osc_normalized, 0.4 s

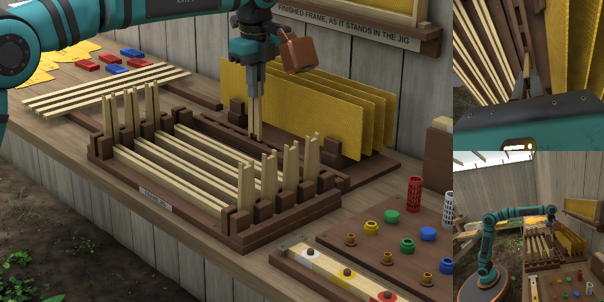R 803 -261 972, 0 0 -100, 96 -29 0, 9. Base. Camera -499 -1037 1550, 76 50 -43, 54 -84 -2

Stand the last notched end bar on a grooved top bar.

[-0.018, 0.244, 0.269, -0.001, -0.002, 0.539, 1.00, 0.000, 0.000, 0.000]
